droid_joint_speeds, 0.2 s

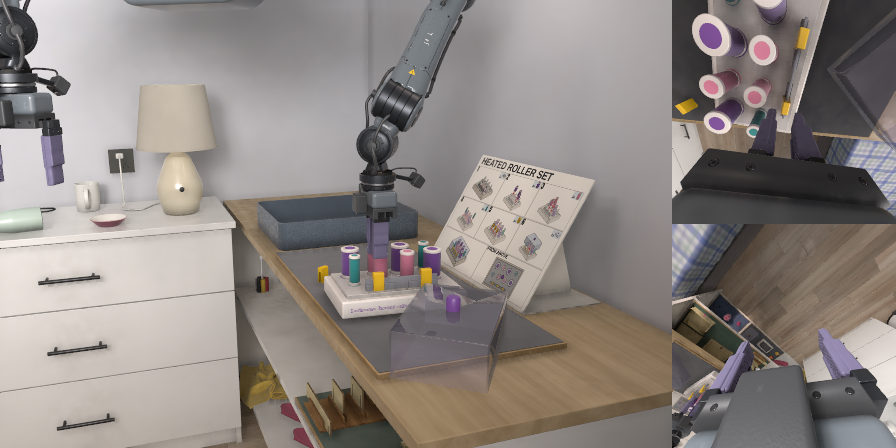R joints 77 10 -98 66 -75 -8 146, 532 -56 332, 0 0 -100, 0 -100 0, 94. L joints -8 72 -53 102 -31 -28 30, 178 432 139, 0 0 -100, 89 45 0, 23. Torso joints 713. Base. Camera 1366 611 484, -95 -21 -24, -21 98 -1

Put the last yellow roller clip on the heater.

[0.00, 0.01, 0.00, 0.01, 0.00, 0.00, 0.00, 0.00, -0.28, 0.33, 0.01, 0.71, 0.15, -0.33, 0.73, 0.64, -0.001, 0.000, 0.000, 0.00]
